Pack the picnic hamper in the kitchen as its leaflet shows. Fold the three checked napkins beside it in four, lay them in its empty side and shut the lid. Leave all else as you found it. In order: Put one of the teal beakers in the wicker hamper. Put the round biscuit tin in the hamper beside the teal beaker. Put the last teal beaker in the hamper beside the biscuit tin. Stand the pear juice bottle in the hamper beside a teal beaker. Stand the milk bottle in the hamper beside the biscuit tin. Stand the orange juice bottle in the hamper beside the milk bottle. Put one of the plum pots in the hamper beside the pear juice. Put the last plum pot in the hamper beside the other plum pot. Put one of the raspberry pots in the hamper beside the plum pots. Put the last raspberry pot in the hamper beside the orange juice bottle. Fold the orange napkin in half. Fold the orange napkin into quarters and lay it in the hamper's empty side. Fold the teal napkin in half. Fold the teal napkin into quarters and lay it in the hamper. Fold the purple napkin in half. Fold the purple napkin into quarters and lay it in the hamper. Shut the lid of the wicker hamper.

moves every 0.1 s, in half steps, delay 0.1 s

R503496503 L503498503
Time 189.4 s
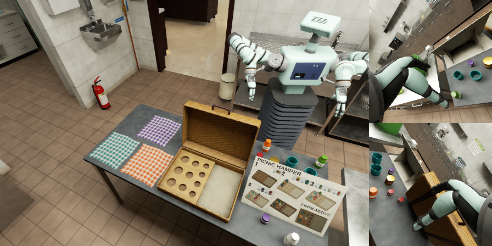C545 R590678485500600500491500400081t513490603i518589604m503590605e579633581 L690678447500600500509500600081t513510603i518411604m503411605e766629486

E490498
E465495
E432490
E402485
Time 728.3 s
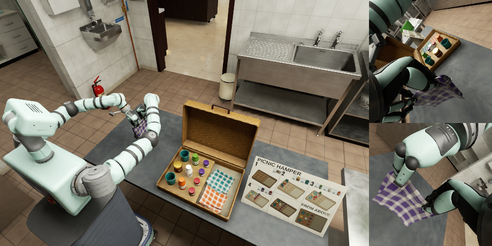C545 R422722488500600500410500545000t513528605i519541605m503542606e449684408 L412721470500600500411500545000t513470605i519458605m503458606e321683471

hold
hold
hold
R499494496
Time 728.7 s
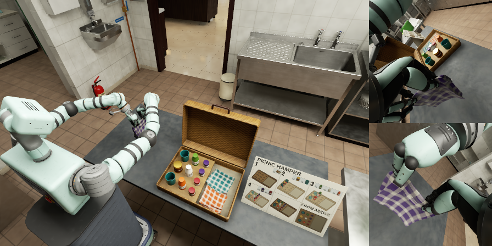C545 R422721488500600500411500545000t513528605i519541605m503542606e448684408 L412721470500600500411500545000t513470605i519458605m503458606e321683471

hold
hold
hold
hold
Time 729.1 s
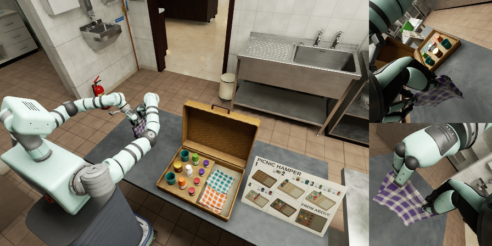C545 R422721488500600500411500545000t513528605i519541605m503542606e448684408 L412721470500600500411500545000t513470605i519458605m503458606e321683471

B500497500
B500491500
B499484500
B499477500
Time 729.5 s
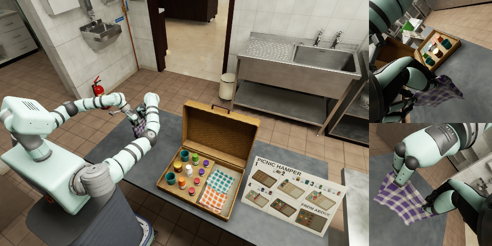C545 R423721488501600500411501545000t513528605i519541605m503542606e449684407 L413721470500600500411500545000t513470605i519458605m503458606e323683470

B498470500
B498463501
B498457501
B498451500
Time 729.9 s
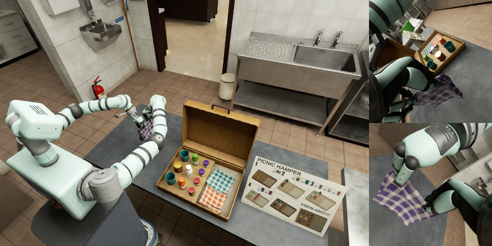C545 R432721482500600500411500545000t513528605i519541605m503542606e461684400 L423721464500600500411500545000t513470605i519458605m503458606e334682463

B497446500
B497442500
B497438500
L502496496 B497435501
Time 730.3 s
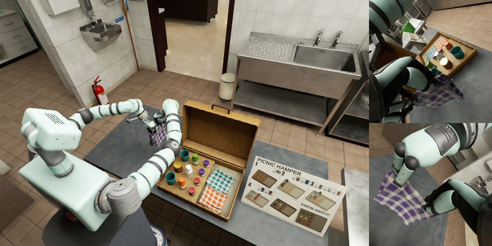C545 R454721470500600500410500544000t513528605i519541605m503542606e481684389 L445721451500600500411500545000t513470605i519458605m503458606e354682451

B497432501
B497430500
B497430500
B496430501
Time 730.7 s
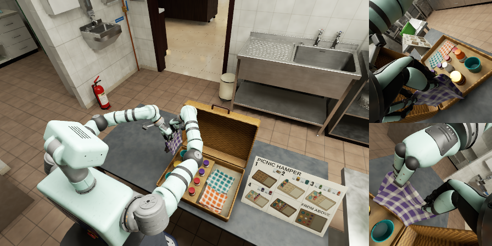C545 R480721454500600500410500544000t513528605i519541605m503542606e507684374 L471721436500600500410500545000t513470605i519458605m503458606e380682436

B496430501
B497432500
B497435500
B497437501
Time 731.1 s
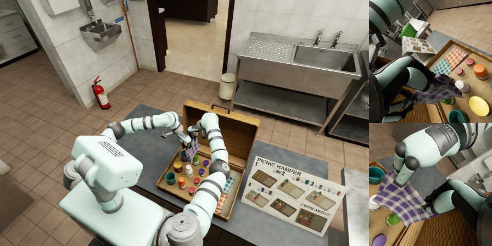C545 R507721439500600501410500544000t513528605i519541605m503542606e534684358 L498721420500600500410500544000t513470605i519458605m503458606e407682421

B497441501
B497446500
B498451500
B498456500
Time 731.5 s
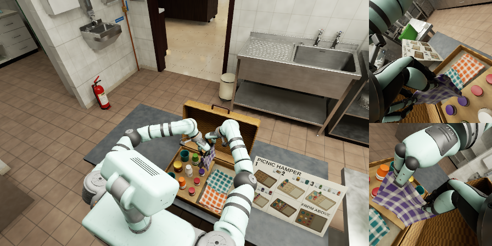C545 R531721425500600501410500544000t513528605i519541605m503542606e556684345 L521721407500600500410500544000t513470605i519458605m503458606e429682407

B498462500
B498468501
B499475501
B499483500
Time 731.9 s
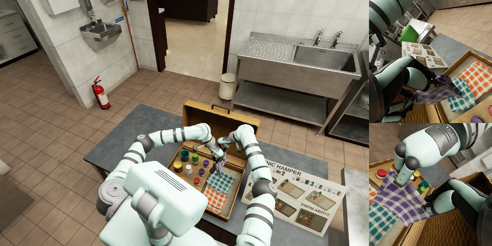C545 R546721417500600501410500544000t513528605i519541605m503542606e571684337 L536721398500600500410500544000t513470605i519458605m503458606e444682398

B500490500
hold
hold
hold
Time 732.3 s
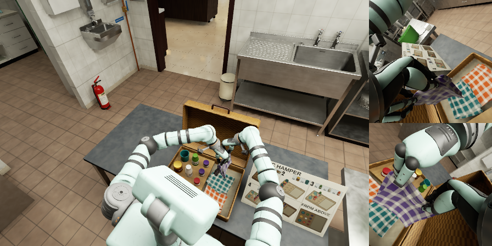C545 R550721414500600501410500544000t513528605i519541605m503542606e576684334 L541721396500600500410500544000t513470605i519458605m503458606e449682396

hold
hold
hold
hold
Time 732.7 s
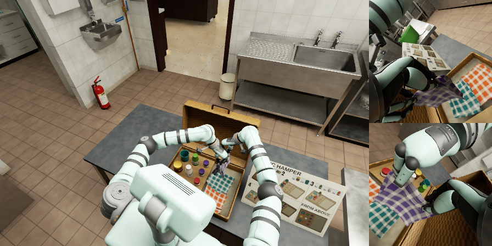C545 R549721415500600500410500544000t513528605i519541605m503542606e576684334 L540721396500600500410500544000t513470605i519458605m503458606e449682396

hold
hold
hold
hold
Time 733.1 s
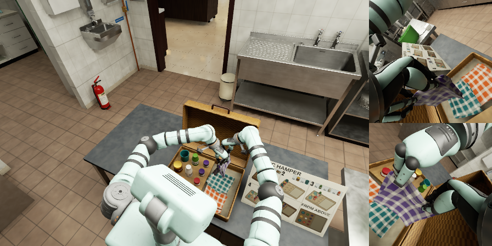C545 R549721415500600500410500544000t513528605i519541605m503542606e576684334 L540721396500600500410500544000t513470605i519458605m503458606e449682396

hold
hold
hold
R503498488 L503498490
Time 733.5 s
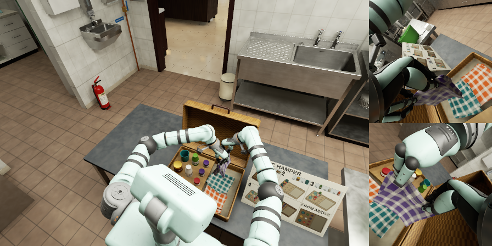C545 R549721415500600500410500544000t513528605i519541605m503542606e576684334 L540721396500600500410500544000t513470605i519458605m503458606e449682396

R507500479 L505500481
R509502473 L510502471
R513502464 L513502464
R514502463 L514502463
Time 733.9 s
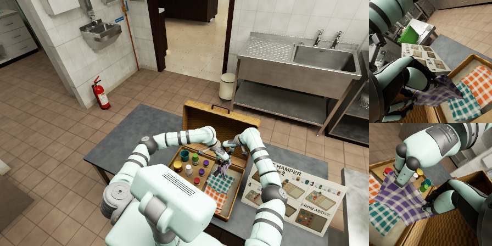C545 R550722411501600501410500544000t513528605i519541605m503542606e580686331 L541721393500600500410500544000t513470605i519458605m503458606e450683396

R514504463 L514504463500502500500
R514504463498502501500 L513504464
R513502464 L511502463
R513502464 L511502463
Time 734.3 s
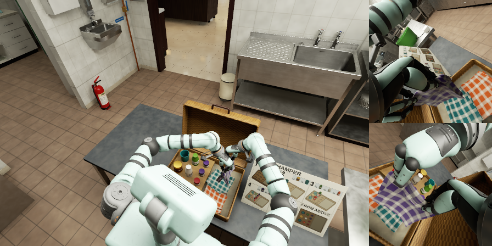C545 R554723404500600501411500545000t513528605i519541605m503542606e588690324 L545723385500600500411500545000t513470605i519458605m503458606e452684395

R513504464 L513504464
R513504464 L513504464
R513502464 L513502464
R514502463 L513502464
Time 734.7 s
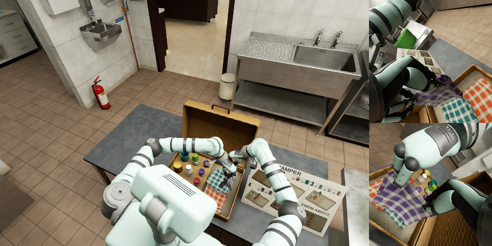C545 R557724396500600501411500545000t513528605i519541605m503542606e593693318 L548724378500600500411500545000t513470605i519458605m503458606e455684394

R514504463 L511504463
R513504464 L510504464
R511504466498502501500 L511506466500502500500
R511508466 L511510466
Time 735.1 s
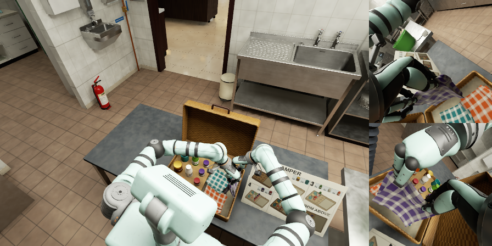C545 R560726388500600501411500545000t513528605i519541605m503542606e598695310 L551725370500600500411500545000t513470605i519458605m503458606e459685393

R511512468 L511512468
R509514470 L511514468
R511516468 L509516470
R511516468 L509516470
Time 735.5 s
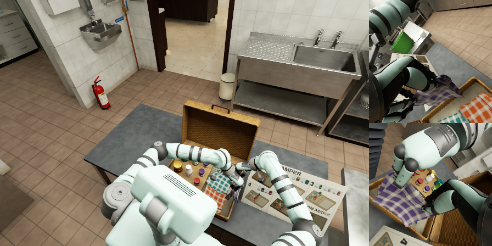C545 R563729381500600500411500546000t513529605i519541605m503542606e602697303 L554729363500600500411500546000t513470605i519458605m503458606e463687391

R510516471 L509516470
R509518470 L509516470
R509518470 L509516470
R509516473 L509518470
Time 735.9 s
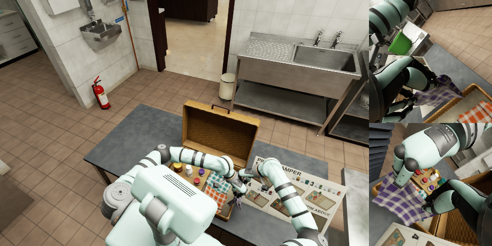C545 R566733376500600500411500546000t513529605i519541605m503542606e604699296 L556732357500600500411500545000t513470605i519458605m503458606e467690388

R510518474 L509518473
R508524478 L507522479
R506526485 L505526483
R505528491 L504530492
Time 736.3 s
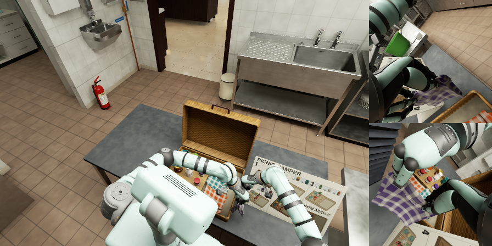C545 R569738369500600500411500546000t513529605i519541605m503542606e605702290 L559738351500600500411500546000t513470605i519458605m503458606e470693385

R503530495 L502530496
R497528500 L496528498
R490524503 L490524503
R479516509 L481516508
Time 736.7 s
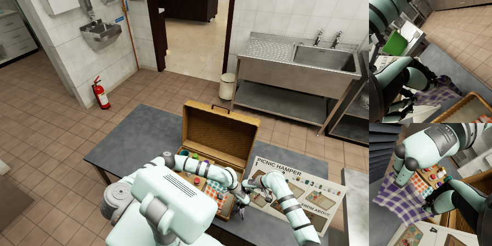C545 R570745368499600500411500546000t513529605i519541605m503542606e604705289 L560745350500600500411500546000t513470605i519458605m503458606e471697383

R472510512 L472510512
R466506515 L466506515
R467504516 L464504516
R465504517502500499500 L466504515
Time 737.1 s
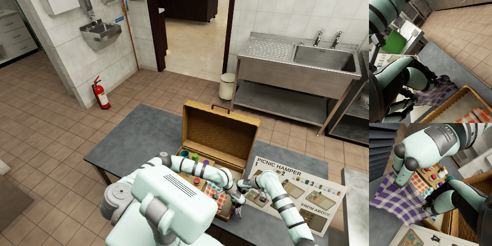C545 R564749371500600500411500546000t513529605i519541605m503542606e601708292 L555749353500600500411500546000t513470605i519458605m503458606e465699385

R464504516 L467504516
R466504515 L467506516
R468506515 L466508515
R468510515 L467512513
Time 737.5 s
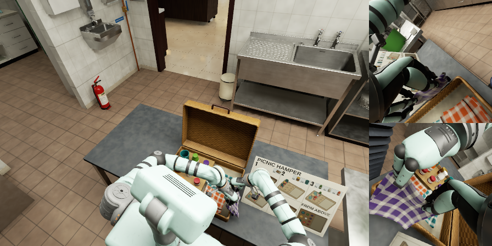C545 R557751375500600500411500546000t513529605i519541605m503542606e598710296 L548751356500600500411500546000t513470605i519458605m503458606e458700388

R468514515 L468514515
R470516514 L468516515
R470516514 L470516514
R470516514 L472516512
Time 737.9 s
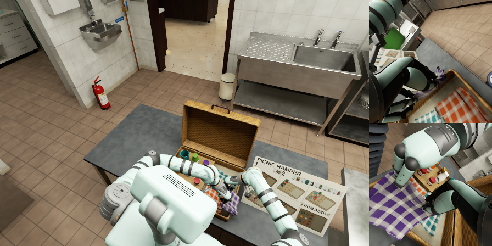C545 R551754378500600500411500546000t513529605i519541605m503542606e594712300 L541754360500600500411500546000t513470605i519458605m503458606e451702389

R472514512 L472516512
R475512510 L475514510
R479512509 L479512509
R487508506 L484508505
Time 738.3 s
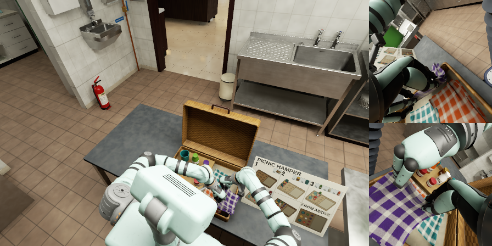C545 R545758381500600500411500546000t513529605i519541605m503542606e590714304 L535758363500600500411500546000t513470605i519458605m503458606e445704389

R490502503 L490504503
hold
R499498498
hold
